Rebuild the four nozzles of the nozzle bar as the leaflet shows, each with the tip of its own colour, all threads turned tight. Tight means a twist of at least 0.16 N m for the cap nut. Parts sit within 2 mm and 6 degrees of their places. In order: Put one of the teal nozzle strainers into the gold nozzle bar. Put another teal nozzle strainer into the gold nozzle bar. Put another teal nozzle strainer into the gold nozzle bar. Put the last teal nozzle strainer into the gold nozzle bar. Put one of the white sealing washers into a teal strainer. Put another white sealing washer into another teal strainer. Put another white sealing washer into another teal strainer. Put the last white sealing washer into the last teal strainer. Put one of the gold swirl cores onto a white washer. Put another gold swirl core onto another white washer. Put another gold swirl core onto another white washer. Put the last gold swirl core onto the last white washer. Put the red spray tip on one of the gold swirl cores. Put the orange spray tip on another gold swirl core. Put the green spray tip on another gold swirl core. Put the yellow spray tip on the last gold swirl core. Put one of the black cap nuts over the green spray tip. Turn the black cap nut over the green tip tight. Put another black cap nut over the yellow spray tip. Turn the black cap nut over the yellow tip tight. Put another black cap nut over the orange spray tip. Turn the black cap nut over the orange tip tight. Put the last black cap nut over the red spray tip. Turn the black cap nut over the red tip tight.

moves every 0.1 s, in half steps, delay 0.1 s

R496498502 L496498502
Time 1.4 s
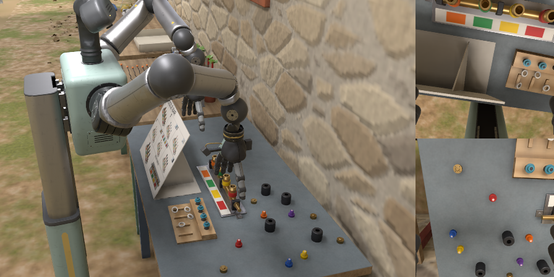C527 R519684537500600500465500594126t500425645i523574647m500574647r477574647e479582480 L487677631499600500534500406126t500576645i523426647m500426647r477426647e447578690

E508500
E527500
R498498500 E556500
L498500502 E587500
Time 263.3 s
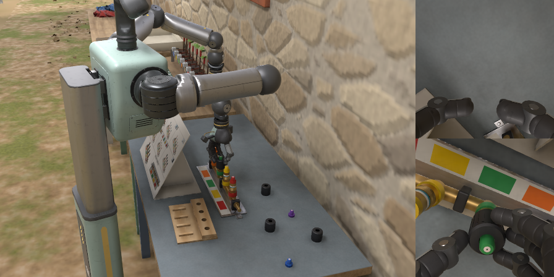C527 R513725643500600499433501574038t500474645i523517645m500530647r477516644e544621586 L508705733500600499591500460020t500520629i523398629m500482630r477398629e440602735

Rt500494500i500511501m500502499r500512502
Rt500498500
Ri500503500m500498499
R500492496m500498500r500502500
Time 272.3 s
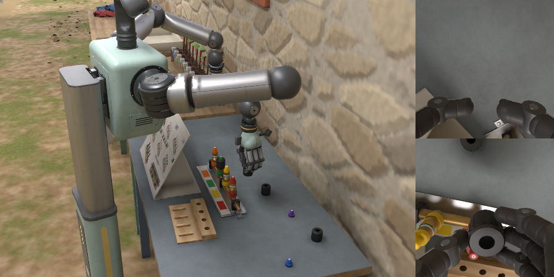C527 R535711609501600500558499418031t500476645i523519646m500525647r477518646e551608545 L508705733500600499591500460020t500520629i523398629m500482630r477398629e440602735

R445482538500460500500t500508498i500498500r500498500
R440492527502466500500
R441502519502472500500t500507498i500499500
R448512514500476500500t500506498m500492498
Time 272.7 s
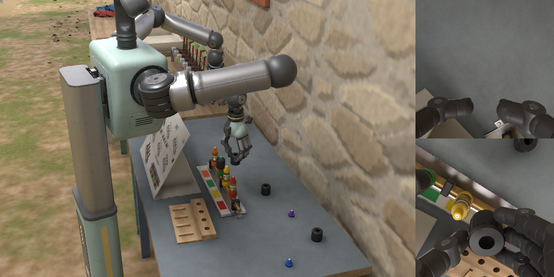C527 R523707619500600500581500441031t500477645i523518646m500525647r477517646e550605558 L508705733500600499591500460020t500520629i523398629m500482630r477398629e440602735

R461516509500482500500t500505499i500501500r500501500
R481514504500490502500t500504499
R494510499m500492498
R499504496
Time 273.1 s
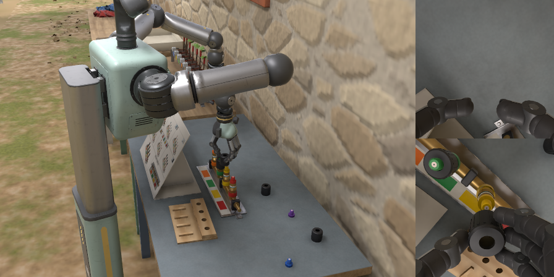C527 R515710622500600500588500453031t500477645i523518646m500525647r477517646e550607566 L508705733500600499591500460020t500520629i523398629m500482630r477398629e440602735

hold
hold
Rm500491498 L498498498
R502500502500500498500
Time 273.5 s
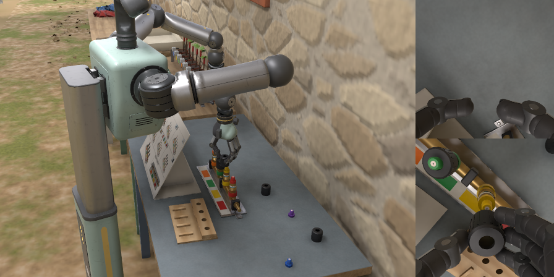C527 R515711621500600500588500453031t500477645i523518646m500525647r477517646e550607566 L508705733500600499591500460020t500520629i523398629m500482630r477398629e440602735

R507506509500500496500
R509516511499500496500e495504522
R507528509e495512524
R503534504500500498500
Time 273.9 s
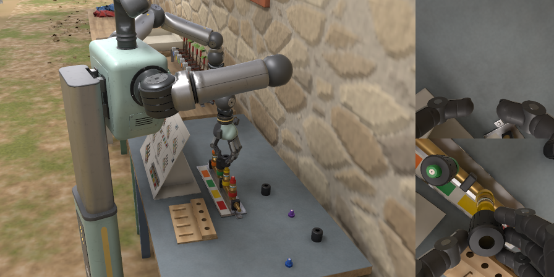C527 R516712623502600499588498453031t500476645i523518646m500525647r477517646e549608568 L508705733500600499591500460020t500520629i523398629m500482630r477398629e440602735

R500540498
R500536498
R500526498
R499516496
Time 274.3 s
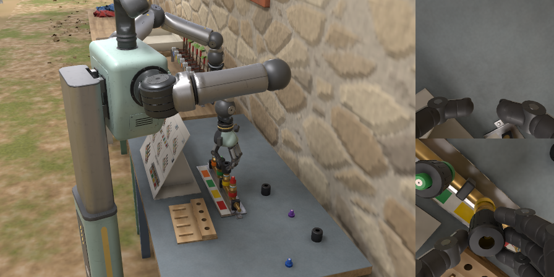C527 R517721624503600499588497453031t500476645i523518646m500525647r477517646e549613571 L508705733500600499591500460020t500520629i523398629m500482630r477398629e440602735

R497514496
R498512498
R500510498502500502500
R500506498503500504500
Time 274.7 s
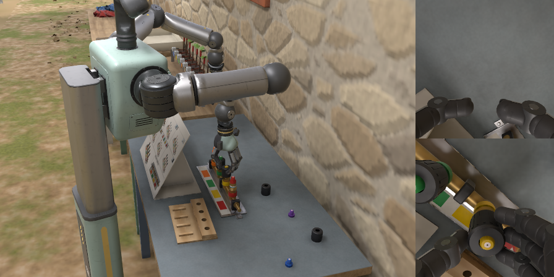C527 R517724624503600499588497453031t500476645i523518646m500525647r477517646e549616572 L508705733500600499591500460020t500520629i523398629m500482630r477398629e440602735

R498502498
hold
hold
R498500500500526500500
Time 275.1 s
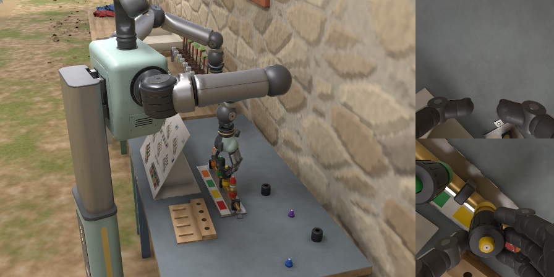C527 R517725624501600500588499453031t500477645i523518646m500525647r477517646e550616570 L508705733500600499591500460020t500520629i523398629m500482630r477398629e440602735

R498500500500556500500
R498500500500582500500
R500500500502600500500
R500500500502608498500
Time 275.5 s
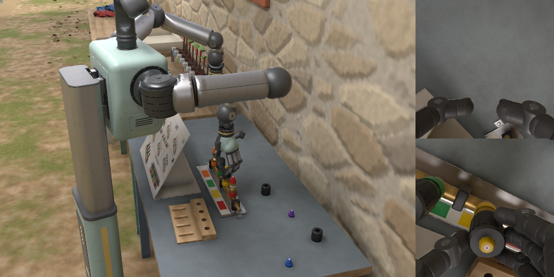C527 R517725624501600500565499424031t500477645i523518646m500525647r477517646e550619569 L508705733500600499591500460020t500520629i523398629m500482630r477398629e440602735

R500500500502610498500e502516496
R498500500502610500500
R500500500502608500500e500498502
R500500500502608498500
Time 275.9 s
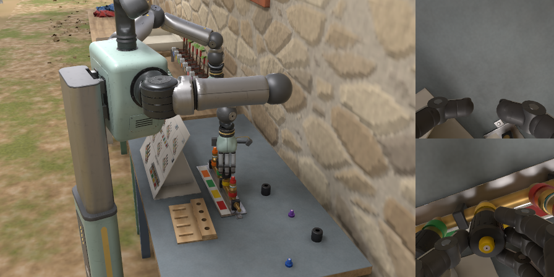C527 R517725624501600500489500401031t500477645i523518646m500525647r477517646e550623567 L508705733500600499591500460020t500520629i523398629m500482630r477398629e440602735

R500500500502610498500e500510498
R500500498502610500500e500494502 Le504506499
R500498498502610500500
R498498498502610498500e500508498
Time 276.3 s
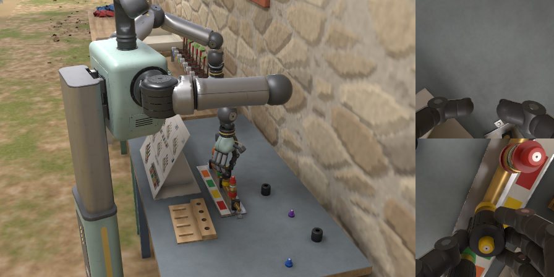C527 R518725624500600500421500439031t500477645i523518646m500525647r477517646e550622567 L508705733500600499591500460020t500520629i523398629m500482630r477398629e440602735

R498500498502610498500e500500504
R498498498500608500500e499492506
R498498498500608500500
R498500498502608498500e500510498
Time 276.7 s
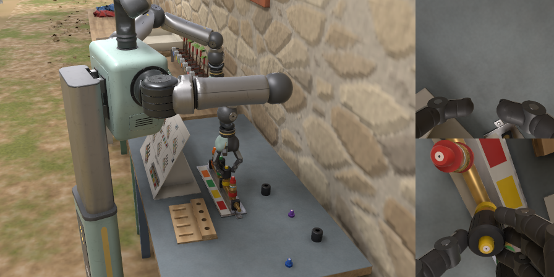C527 R518725624501600500401501517031t500476645i523518646m500525647r477517646e550621567 L508705733500600499591500460020t500520629i523398629m500482630r477398629e440602735

R498498498502608498500e500492504
R498498498502608498500
R498500498502606498500e500510498
R498498498502608500500e500494504
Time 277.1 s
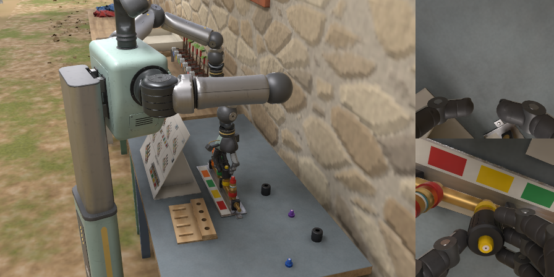C527 R518725624501600500445501583031t500476645i523518646m500524647r477517646e550622567 L508705733500600499591500460020t500520629i523398629m500482630r477398629e440602735

R498498498502608500500t500507498e500492504
R496500498500608500500
R496498498500606500500t500505499m500494499
R496498498502590498500t500502500m500498500e500514496
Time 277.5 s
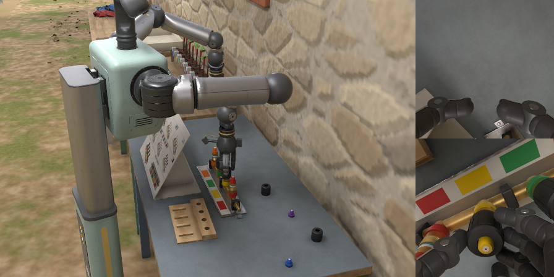C527 R517725624501600500523500597031t500476645i523518646m500524647r477517646e550623567 L508705733500600499591500460020t500520629i523398629m500482630r477398629e440602735

R496500498502568498500t500499500m500501500
R498498498500538500500i500501500r500501500
R498498498t500499500i500502500m500501500r500502500
R498500498500502500500t500498500
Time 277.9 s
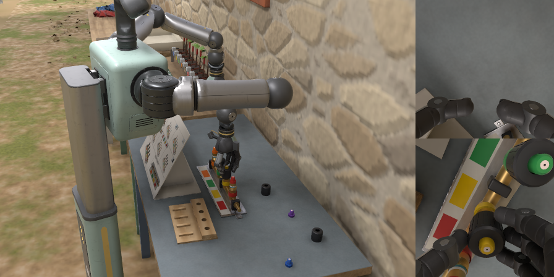C527 R517725624500600500568500573034t500474645i523518646m500526648r477517646e551625566 L508705733500600499591500460020t500520629i523398629m500482630r477398629e440602735

Rt500496500i500504500m500503500r500504500
Rt500494499i500508500m500506499r500509500
Ri500509501r500510501
Rm500502499
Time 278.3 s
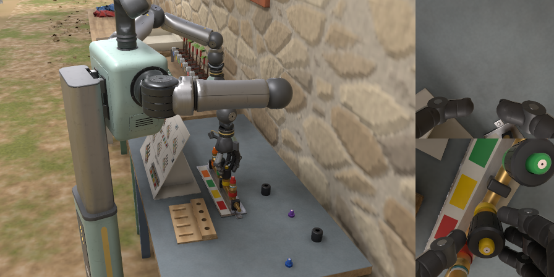C527 R517725624500600500569500573039t500471645i523522646m500528647r477521646e551625566 L508705733500600499591500460020t500520629i523398629m500482630r477398629e440602735

Rt500499500m500499500
R500498498500492500500r500502500
R500498498500468500500i500501500
R500498496500440500500
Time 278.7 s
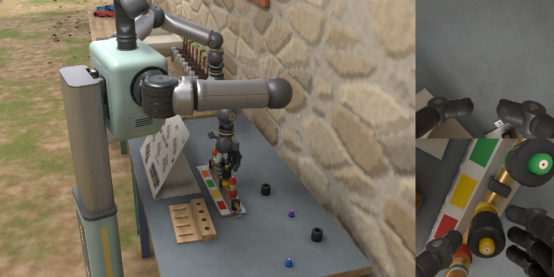C527 R517725624500600500567500574044t500469645i523529647m500530647r477529647e551625566 L508705733500600499591500460020t500520629i523398629m500482630r477398629e440602735

R500498496500416500500e499482506
R500500496500400500500
R500498498500394502500
R500498498498392502500e499478508
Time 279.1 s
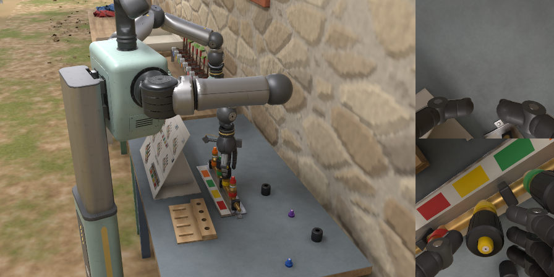C527 R517725624501600500514500599043t500469645i523529647m500530647r477529647e550622567 L508705733500600499591500460020t500520629i523398629m500482630r477398629e440603735

R500498498498390500500
R500500498500392500500e497480510
R500500498500392502500
R500498498500392502500e495478511
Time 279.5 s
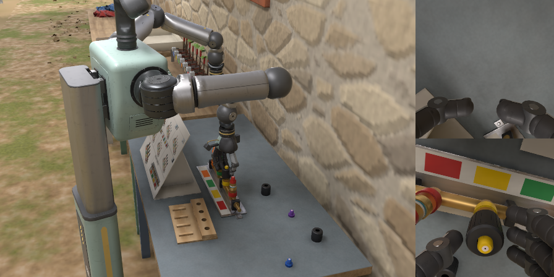C527 R518725624501600500437501578043t500469645i523529647m500530647r477529647e550618569 L508705733500600499591500460020t500520629i523398629m500482630r477398629e440602735

R500498498498392500500
R500498500500390500500
R498500500500392502500e495480511
R498498498498392502500
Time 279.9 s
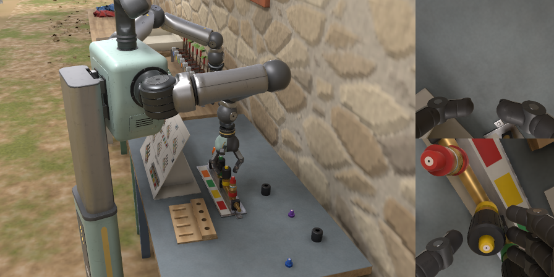C527 R518725624501600500400501507043t500469645i523529647m500530647r477529647e549613571 L508705733500600499591500460020t500520629i523398629m500482630r477398629e440602735

R498498498498392500500e492474519
R498498500500392500500
R498500500500392502500
R498500498500392502500e490478515
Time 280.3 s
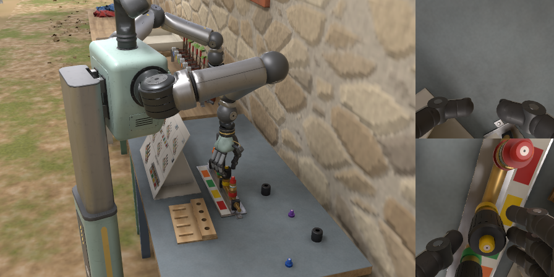C527 R518725624501600500427500432043t500469645i523529647m500530647r477529647e547607575 L508705733500600499591500460020t500520629i523398629m500482630r477398629e440602735

R499498496500392502500e495492505
R496498498500390500500
R497500496500392500500e497498506
R496498498500392500500e502508498
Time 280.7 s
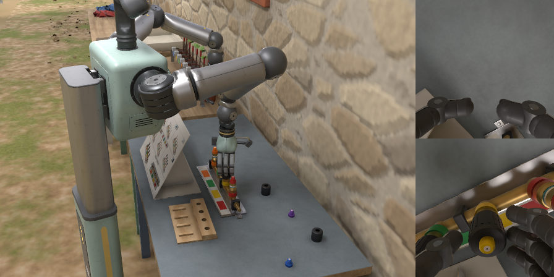C527 R517725624501600500500500400043t500469645i523529647m500530647r477529647e546604577 L508705733500600499591500460020t500520629i523398629m500482630r477398629e440602735

R497498496498392502500
R499498496498392502500e502508496
R499498496500392502500
R499500496500392502500
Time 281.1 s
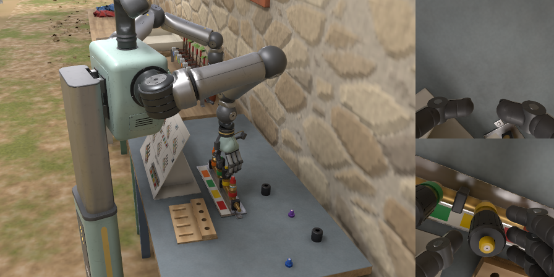C527 R517725624501600500573499432043t500469645i523529647m500530647r477529647e546605576 L508705733500600499591500460020t500520629i523398629m500482630r477398629e440602735

R499498496500392500500
R499498496500398500500t500502500i500498500m500497500r500498500
R500498496500414500500t500505500i500495500m500494500r500495500
R500500496498436500500
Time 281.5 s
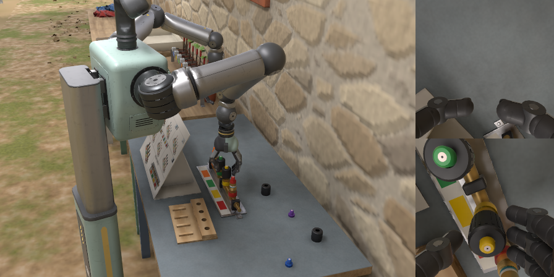C527 R517725624501600500600499504043t500469645i523529647m500529647r477529647e545602578 L508705733500600499591500460020t500520629i523398629m500482630r477398629e440602735

R499498496500468500500t500505500i500495500m500494500r500495500
R499498496500492500500t500505500i500495500m500499499r500495500
Rt500505500m500500499
Rt500503499i500499500m500496499r500499500
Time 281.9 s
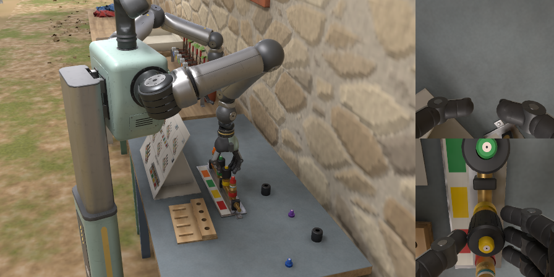C527 R517725624501600500594499533034t500474645i523524646m500526647r477524646e544600579 L508705733500600499591500460020t500520629i523398629m500482630r477398629e440602735

Rt500509497i500497499m500492498r500497499
Rt500515494i500494498m500488497r500494498
Rt500513495
R502498496t500514496i500495499m500487497r500494499
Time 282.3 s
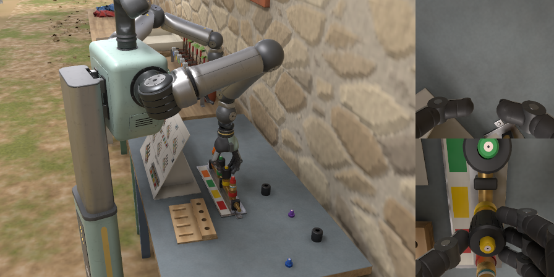C527 R517725624501600500594499533031t500478644i523519645m500526647r477519645e544600579 L508705733500600499591500460020t500520629i523398629m500482630r477398629e440602735

Rt500513496i500497499m500486497
hold
Rt500511496i500499500m500487497r500500499
Rt500509498i500501501m500489498r500502501
R502498496500518500500t500507498i500502501m500490498r500503501
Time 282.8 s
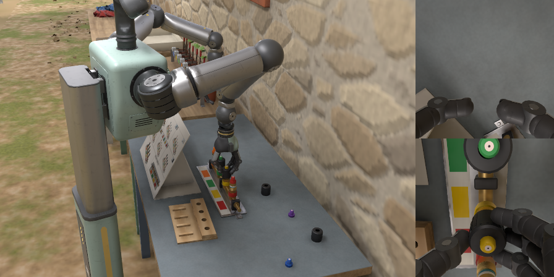C527 R517725624501600500594499533030t500478644i523515644m500526647r477514645e544600579 L508705733500600499591500460020t500520629i523398629m500482630r477398629e440602735

R502498498502546500500
R500500498502574500500t500506498i500502500m500491498r500502500
R500498498500594498500
R500498498500604498500
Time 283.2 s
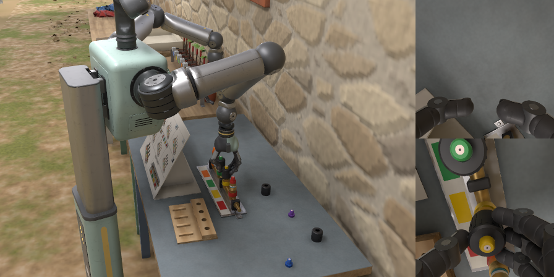C527 R517725624500600500600500502031t500477645i523517645m500526647r477517645e545602577 L508705733500600499591500460020t500520629i523398629m500482630r477398629e440602735

R500500498502606498500m500491498e510522485
R500498498502606500500t500508498m500490498
R500498498502608500500t500509497i500499500r500499500
R500500498500608498500
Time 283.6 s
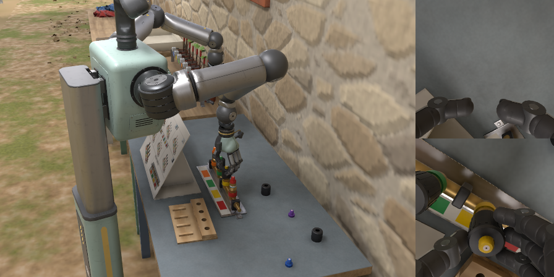C527 R517725624500600500572500431031t500476645i523518645m500525647r477518645e547607574 L508705733500600499591500460020t500520629i523398629m500482630r477398629e440602735

R500498498500606498500e505520495
R500498498502606498500
R500498498502606498500
R500498498502606500500
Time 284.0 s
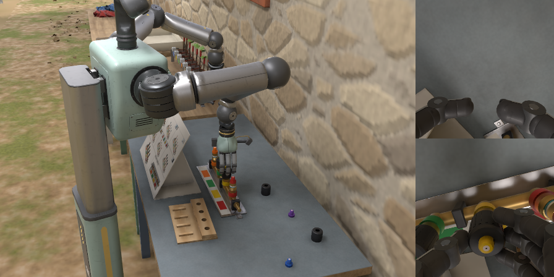C527 R517725624501600500499500400031t500477644i523517645m500525648r477517645e549612572 L508705733500600499591500460020t500520629i523398629m500482630r477398629e440602735

R500498498502608500500t500508498i500501500r500501500e503518490
R500498496502606498500t500507498
R500498496500606498500
R500498496500608498500
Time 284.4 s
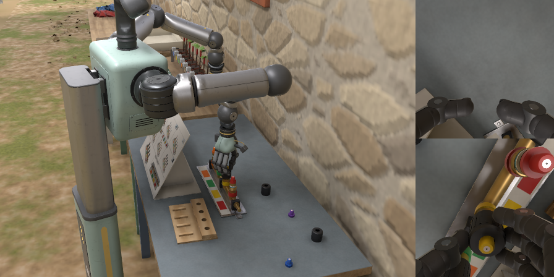C527 R518725624500600500428500431031t500477645i523517645m500526648r477517645e550617569 L508705733500600499591500460020t500520629i523398629m500482630r477398629e440602735

R500498496502608498500
R498498498502606498500e503516492
R499498496502606498500
R498498498502608498500e502500500
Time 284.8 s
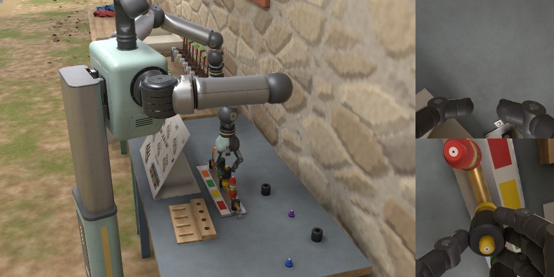C527 R518725624500600500400500505031t500477645i523518645m500526648r477518645e550622567 L508705733500600499591500460020t500520629i523398629m500482630r477398629e440602735

R499498496500608498500e500492504 Le506500499
R498498498500606500500
R498498498502606500500e500508498
R499498496502606498500e500492504
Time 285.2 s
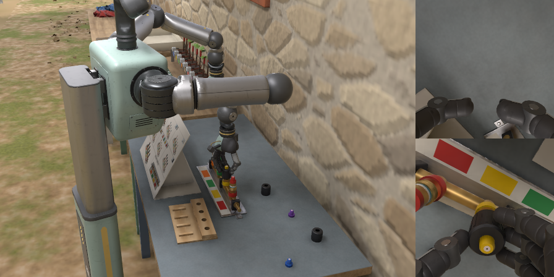C527 R518725623500600500434501575031t500477645i523518645m500525648r477518645e551623566 L508705733500600499591500460020t500520629i523398629m500482630r477398629e440602735

R498498498500608498500e499496506
R498498498500608498500
R496498498502606498500t500507498m500491497e500514496
R498498498502594500500t500503499m500496499e500494502
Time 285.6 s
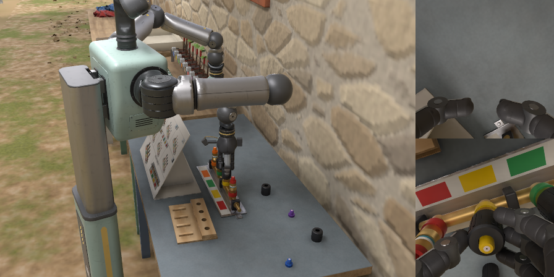C527 R518725623501600500509500600031t500476645i523518645m500525648r477518645e551623567 L508705733500600499591500460020t500520629i523398629m500482630r477398629e440602735

R498498498502576500500t500499500m500501500e499488506
R498498498500546500500i500501500r500501500
R498498498500518500500m500501500
Rt500499500i500502500m500501500r500502500
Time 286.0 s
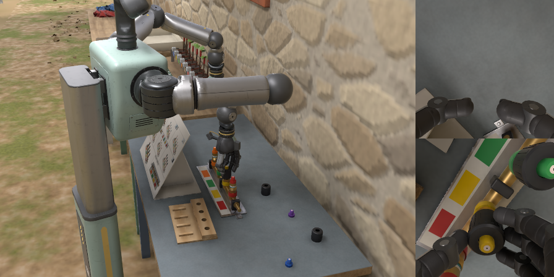C527 R517725623501600500560500580034t500475645i523518645m500527648r477518645e550622567 L508705733500600499591500460020t500520629i523398629m500482630r477398629e440602735

Rt500498500i500503500m500502500r500503500
Rt500494500i500508501m500505500r500508501
Rt500493500i500509501m500504499r500509501
Rt500495500i500508501m500502499r500508501
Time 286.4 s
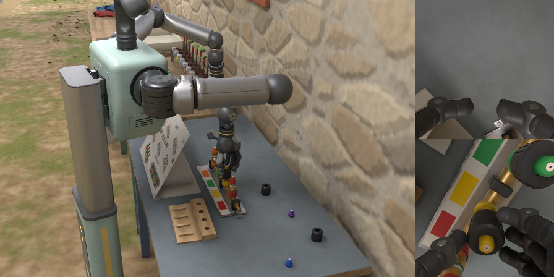C527 R517725623500600500562500579040t500472645i523522645m500529648r477522646e550622567 L508705733500600499591500460020t500520629i523398629m500482630r477398629e440602735

Rt500498500m500500499
R498498498500496500500
R499498496500474500500
R500500496500448500500i500501500r500501500
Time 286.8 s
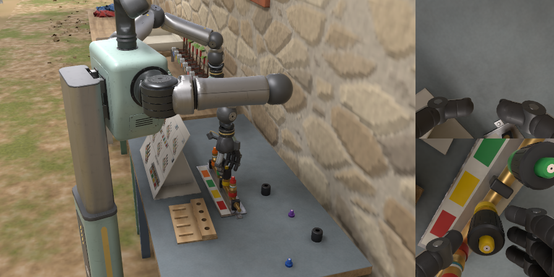C527 R517725623500600500559500581044t500469645i523528646m500530647r477528646e550622567 L508705733500600499591500460020t500520629i523398629m500482630r477398629e440602735

R500500498500422500500e499482506
R500498498500404500500
R500498496498394500500
R500498498498392502500e497478512
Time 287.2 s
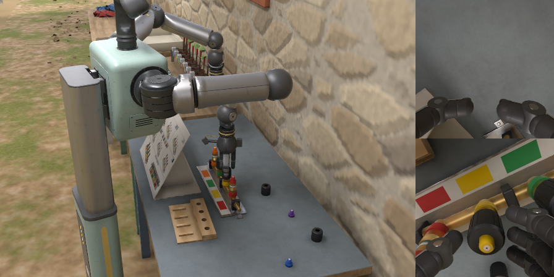C527 R518725623501600500500500600044t500469645i523529646m500530647r477529646e550619568 L508705733500600499591500460020t500520629i523398629m500482630r477398629e440602735

R502498498498394502500
R502498498500394502500
R500500498500394500500e497480508
R500498498500394500500
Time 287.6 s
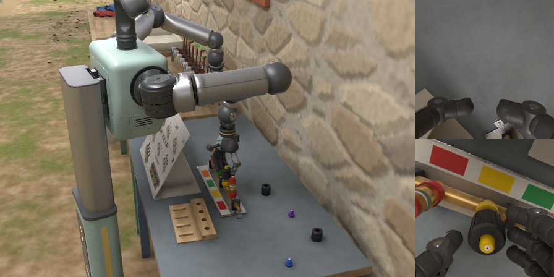C527 R518725623500600500428500569044t500469645i523529646m500530647r477529646e550615570 L508705733500600499591500460020t500520629i523398629m500482630r477398629e440602735

R498498500500392502500e492476515
R498500500498394502500
R498498498498394500500
R500498498500394500500e492478513
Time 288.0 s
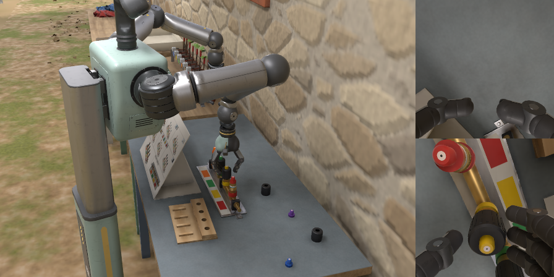C527 R518725624501600500400501496044t500469645i523529646m500530647r477529646e548609573 L508705733500600499591500460020t500520629i523398629m500482630r477398629e440602735

R500498498500394502500
R498498498500394502500
R496500498500392502500e497500506
R496500500500392500500
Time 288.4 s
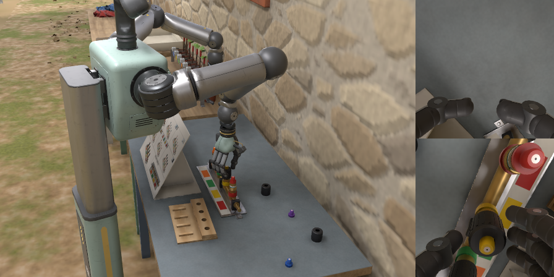C527 R518725624501600500434500425044t500469645i523529646m500530647r477529646e547605575 L508705733500600499591500460020t500520629i523398629m500482630r477398629e440602735

R498500498500394500500e500504502
R498498498498396500500e502506498
R496498498498394502500
R496498498500394502500e500504500
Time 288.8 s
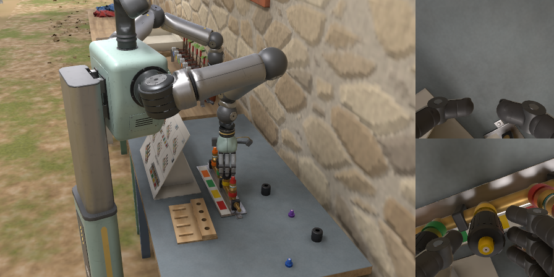C527 R517725624501600500509500400044t500469645i523529646m500530647r477529646e547605576 L508705733500600499591500460020t500520629i523398629m500482630r477398629e440602735

R497498496500394502500
R497500496500394500500e500498500
R499498496500394500500e502508496
R499498496498392502500
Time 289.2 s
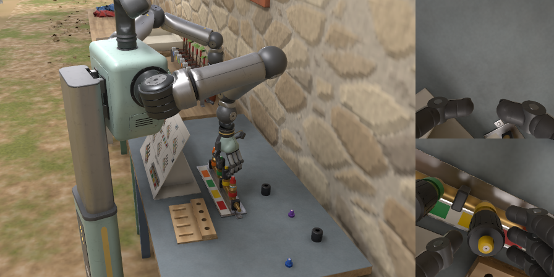C527 R517725624501600500578499438044t500469645i523529646m500530647r477529646e546604576 L508705733500600499591500460020t500520629i523398629m500482630r477398629e440602735

R499498496498394502500
R499500496500396500500t500502500i500499500m500498500r500499500
R499500496500412500500t500505500i500496500m500495500r500496500
R500498496500432502500
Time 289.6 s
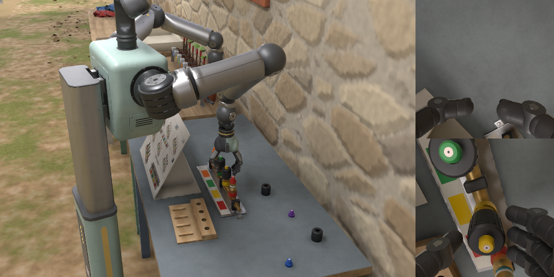C527 R517725624501600500599499510043t500469645i523529646m500530647r477529646e545603578 L508705733500600499591500460020t500520629i523398629m500482630r477398629e440602735

R500498496500462502500t500505500i500496500m500495500r500496500
R500498498500488500500t500505500i500496500m500495500r500496500
Rt500505500i500496500m500499500r500496500
Rt500501500i500496501r500496501
